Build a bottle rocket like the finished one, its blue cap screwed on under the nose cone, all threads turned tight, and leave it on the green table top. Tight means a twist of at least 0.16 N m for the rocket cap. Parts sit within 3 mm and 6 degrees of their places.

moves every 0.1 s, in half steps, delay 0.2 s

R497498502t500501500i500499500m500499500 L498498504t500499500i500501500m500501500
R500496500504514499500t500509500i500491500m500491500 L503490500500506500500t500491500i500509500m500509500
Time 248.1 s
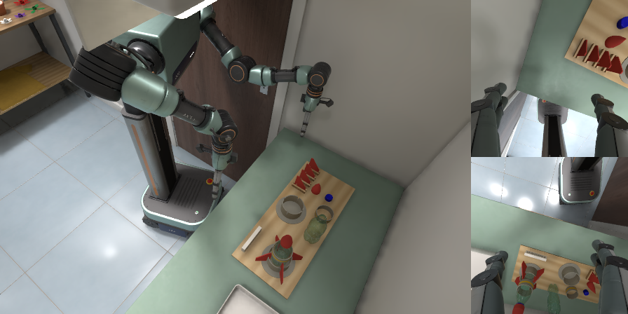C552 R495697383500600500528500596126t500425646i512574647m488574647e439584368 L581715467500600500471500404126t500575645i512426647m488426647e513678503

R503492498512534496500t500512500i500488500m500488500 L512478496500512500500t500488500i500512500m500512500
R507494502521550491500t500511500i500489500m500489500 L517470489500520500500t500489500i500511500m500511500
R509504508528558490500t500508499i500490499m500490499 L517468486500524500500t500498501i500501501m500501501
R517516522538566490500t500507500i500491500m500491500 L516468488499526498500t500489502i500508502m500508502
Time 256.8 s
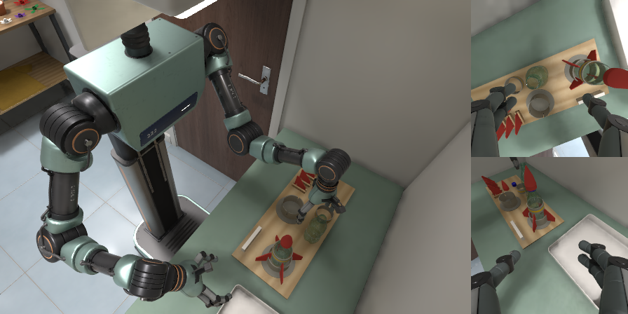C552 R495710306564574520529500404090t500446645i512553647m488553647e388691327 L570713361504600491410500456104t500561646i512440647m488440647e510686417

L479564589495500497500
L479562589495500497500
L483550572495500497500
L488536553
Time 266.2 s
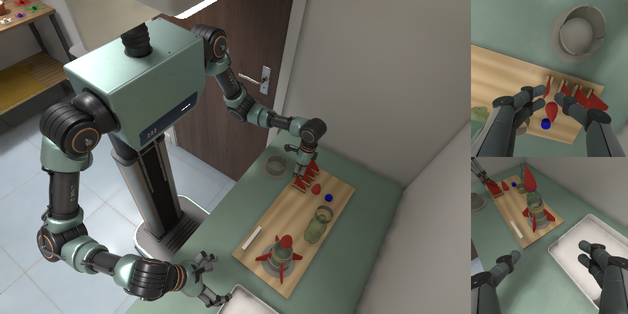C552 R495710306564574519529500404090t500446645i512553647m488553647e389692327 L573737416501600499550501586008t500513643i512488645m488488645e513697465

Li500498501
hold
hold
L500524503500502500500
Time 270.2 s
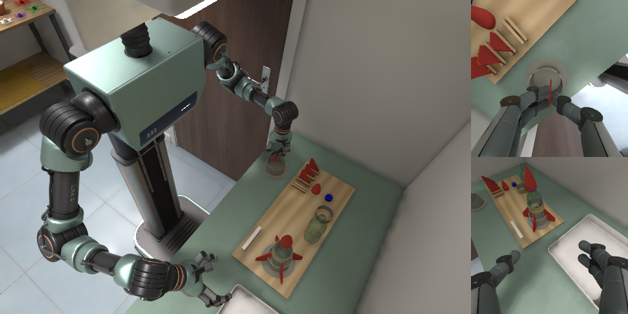C552 R495710306564574520529500404090t500446645i512553647m488553647e389692327 L550735440503600503404503472000t500508645i512494646m488493646e503687503

L469498535499414496500
L472498530499428498500
L478498520499448498500
L486498511499470498500
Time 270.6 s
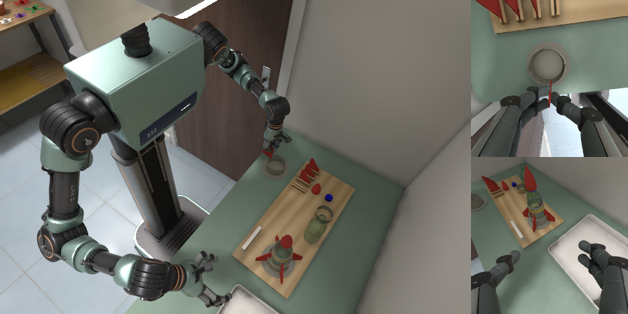C552 R495710306564574520529500404090t500446645i512553647m488553647e389692327 L544735447503600504435505424000t500508645i512494646m488493646e504677514

L495498504500488500500
hold
hold
L503506498498502501500
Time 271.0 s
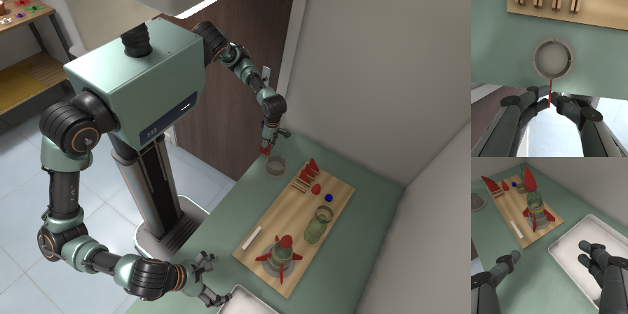C552 R495710306564574520529500404090t500446645i512553647m488553647e389692327 L543735448503600504446505416000t500508645i512494646m488493646e505674516

L508514497
L508518497t500477487m500518490
L502520499
L499526498
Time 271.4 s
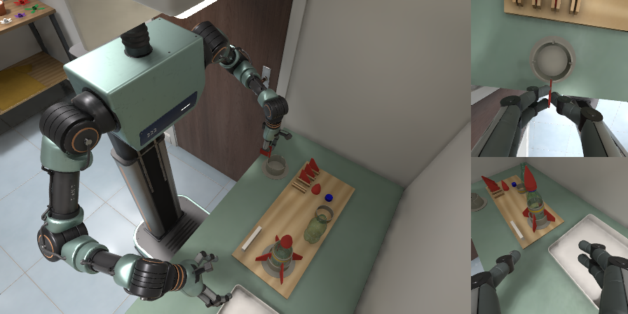C552 R495710306564574519529500404090t500446645i512553647m488553647e389692327 L544737447502600504446504416000t500508645i512494646m488493646e503677514

L498532501
L500536500
L500536500
L500530500
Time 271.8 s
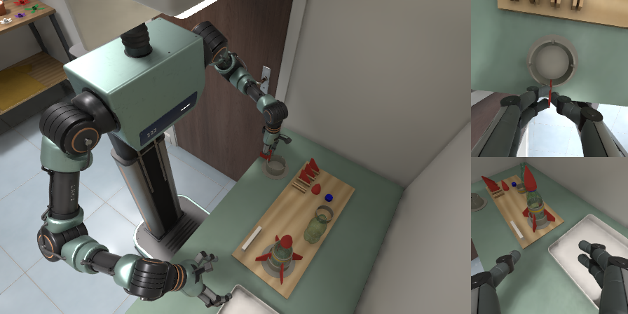C552 R495710306564574519529500404090t500446645i512553647m488553647e389692327 L544744447502600504446504416000t500508645i512494646m488494646e498683510

L500522500
L498512501
hold
hold
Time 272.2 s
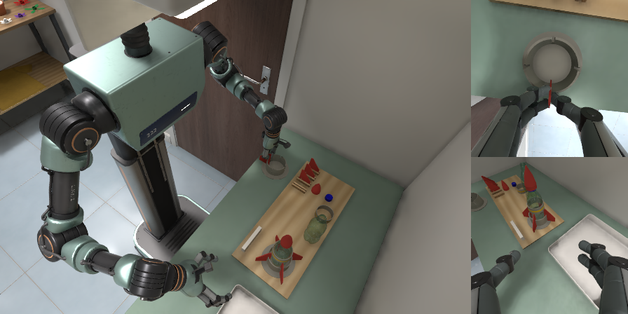C552 R494710306564574519529500404090t500446645i512553647m488553647e389692327 L545749447502600504445504416000t500508645i512494646m488494646e494686507

hold
Lt500483491i500515493m500514493
Lt500494497i500505498m500505498
Lt500501500i500499500m500499500
Lt500502500i500498500m500498500
Lt500503500i500497500m500497500
L498502501t500504500i500496500m500496500
Lt500507501i500493500m500494500
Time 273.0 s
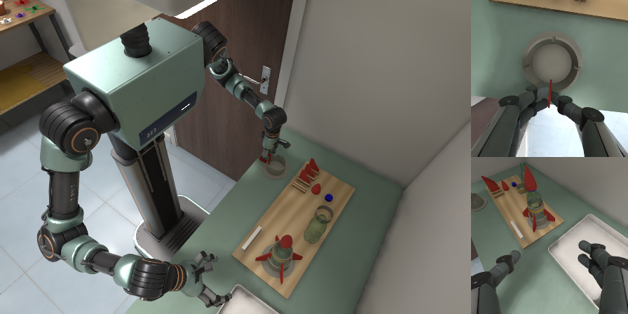C552 R495710306564574520529500404090t500446645i512553647m488553647e389692327 L545749447502600504445504416001t500509645i512491647m488491646e494686507

Lt500508501i500495500m500496500
Lt500509502
L498500501t500509502i500498500
L498496501
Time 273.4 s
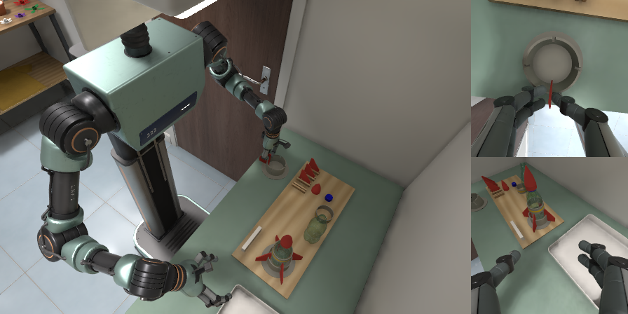C552 R495710306564574519529500404090t500446645i512553647m488553647e389692327 L545749447502600504445504416010t500513644i512487646m488486646e494686507

L498472501t500507502
L498446501500502500500t500505502
L502434499500510500500t500498500
L506442495500524500500t500495499
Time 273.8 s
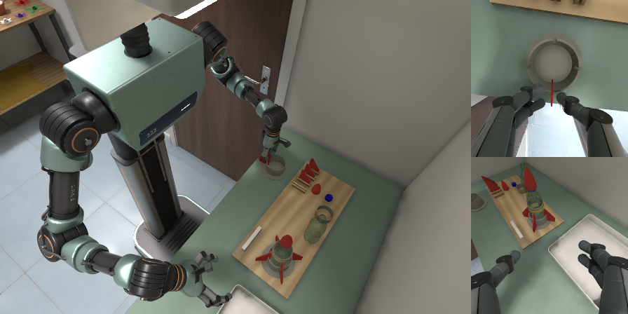C552 R495710306564574520529500404090t500446645i512553647m488553647e389692327 L545744447503600504445504417018t500521646i512485646m488486646e498683510

L517462489500550503500t500495499
L526486482501574504500
L533498477501586504500
L534500475501592502500t500499500
